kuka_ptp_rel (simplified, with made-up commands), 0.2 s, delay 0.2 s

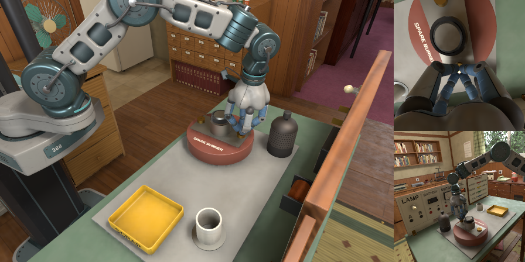R joints -12 -19 45 74 -8 64 15, 601 299 111, -9 2 -100, 91 40 -7, 7, tips 0 -13 157, 13 0 157, 0 13 158, -13 0 158. Torso joints 590. Camera 767 -296 584, -37 69 -63, 89 46 -3

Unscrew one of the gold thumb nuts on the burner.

PTP_REL {A1 -3.43, A2 4.62, A3 -0.57, A4 1.10, A5 0.30, A6 -0.64, A7 23.76}
GRIP(6.2)
